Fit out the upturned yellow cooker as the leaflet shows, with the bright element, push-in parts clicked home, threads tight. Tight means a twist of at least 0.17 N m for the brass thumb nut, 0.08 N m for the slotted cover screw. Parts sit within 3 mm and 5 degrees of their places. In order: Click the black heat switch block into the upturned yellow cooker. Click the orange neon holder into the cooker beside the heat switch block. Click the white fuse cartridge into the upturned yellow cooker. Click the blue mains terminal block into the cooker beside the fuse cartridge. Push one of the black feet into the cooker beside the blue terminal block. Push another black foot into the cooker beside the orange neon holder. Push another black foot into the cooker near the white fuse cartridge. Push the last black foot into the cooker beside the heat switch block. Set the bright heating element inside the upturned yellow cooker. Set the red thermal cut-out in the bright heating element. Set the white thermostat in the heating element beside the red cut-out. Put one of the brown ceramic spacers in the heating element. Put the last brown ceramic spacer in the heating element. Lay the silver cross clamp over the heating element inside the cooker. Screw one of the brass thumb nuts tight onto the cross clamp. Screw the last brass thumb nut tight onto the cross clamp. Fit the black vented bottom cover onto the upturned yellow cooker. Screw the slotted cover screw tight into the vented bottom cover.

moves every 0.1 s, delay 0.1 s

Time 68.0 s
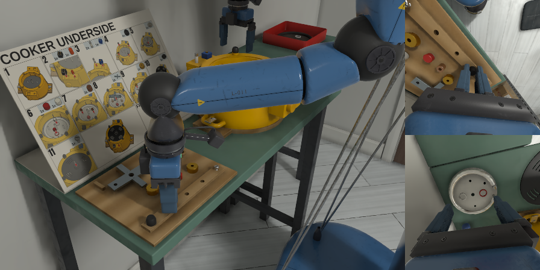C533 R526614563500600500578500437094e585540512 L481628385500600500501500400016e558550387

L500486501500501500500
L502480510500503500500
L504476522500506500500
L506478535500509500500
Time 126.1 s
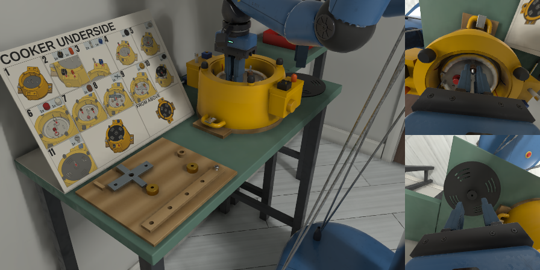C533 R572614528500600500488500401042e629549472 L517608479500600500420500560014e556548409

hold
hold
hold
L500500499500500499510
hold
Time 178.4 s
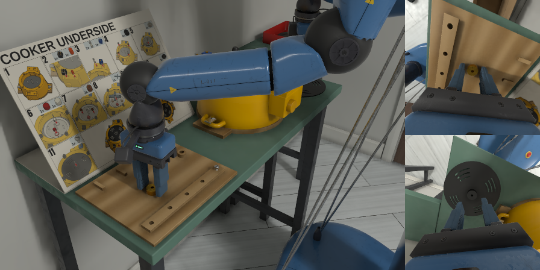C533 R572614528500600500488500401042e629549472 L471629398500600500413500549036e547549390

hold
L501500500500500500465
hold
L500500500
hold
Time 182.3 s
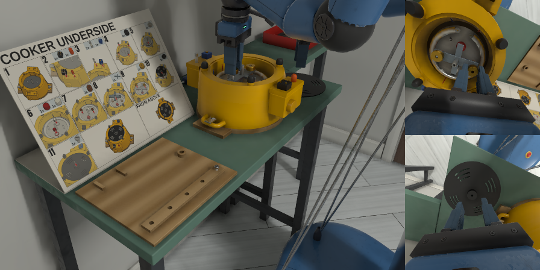C533 R572614528500600500488500401042e629549472 L516599478500600500450500413023e556548409

L500507500
L500507500
L500506500
L500503500
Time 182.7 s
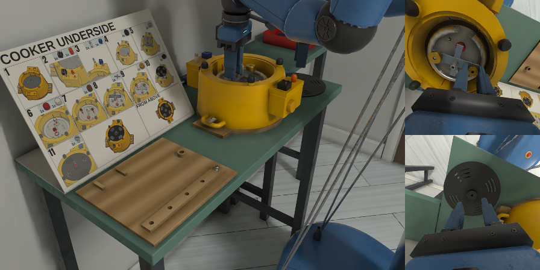C533 R572614528500600500488500401042e629549472 L516603478499600501451501413023e556548408

hold
L500501500
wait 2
L500501501500524500500
L500501501500547500500
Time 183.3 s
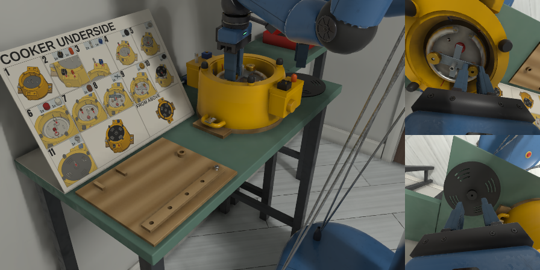C533 R572614528500600500488500401042e629549472 L516603478499600501438500421023e556548408

L500501501501555500500
L500501501500556500500
L500501501500556500500
L500501500500556500500
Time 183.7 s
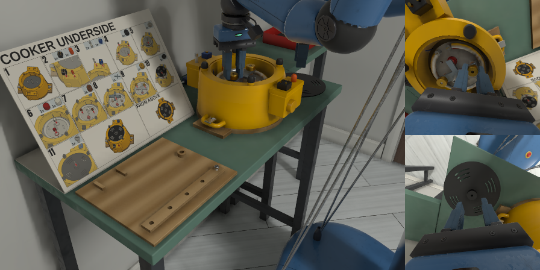C533 R572614528500600500488500401042e629549472 L516603478500600501400500493023e556548408

L500501500500556500500
L500501500500556500500
L500501500500556500500
L500501500500556500500
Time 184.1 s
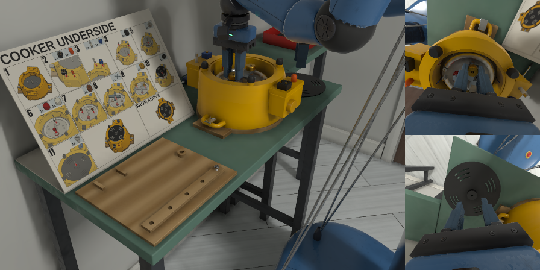C533 R572614528500600500488500401042e629549472 L516603478501600500437500578023e556548409

L500501500500556500500
L500501500500556500500
L500501500500556500500
L500501500500556500500
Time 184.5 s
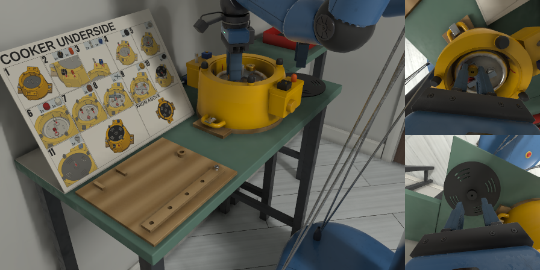C533 R572614528500600500488500401042e629549472 L517603478501600499506501600023e556548409

L500501500500557500500
L500502500500553500510
L500501500500533500500
hold
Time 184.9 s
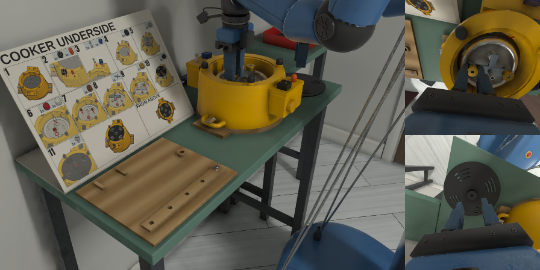C533 R572614528500600500488500401042e629549472 L516603478500600499569501573023e556548409

hold
hold
hold
L500500500500496500500
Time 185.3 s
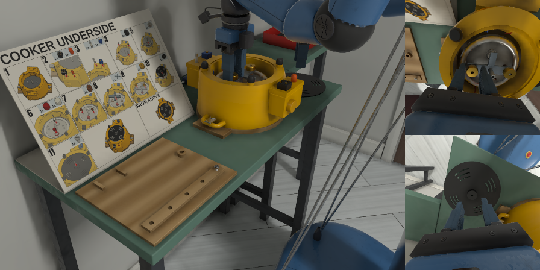C533 R572614528500600500488500401042e629549472 L516603478500600499570501572033e556548409

L500500500500476500500
L500499500500454500500
L500499501500444500500
L500499501500443500500
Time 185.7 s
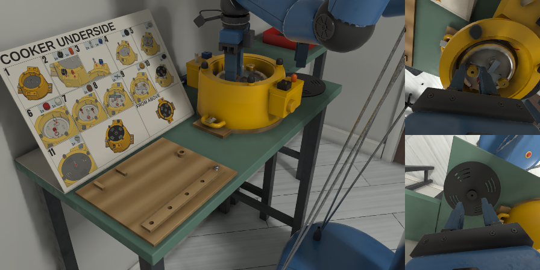C533 R572614528500600500488500401042e629549472 L517603478501600499518501598033e556548409

L499499500500443501500
L499499500500442501500
L500500500500442501500
L500500500500442500500
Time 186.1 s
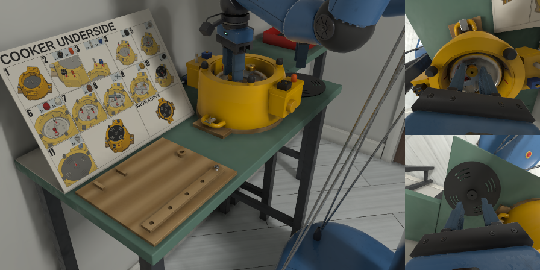C533 R572614528500600500488500401042e629549472 L516603478500600500436500577033e556548409

L500499500500442500500
L500499500500442500500
L500500500500442500500
L500500500500443500500
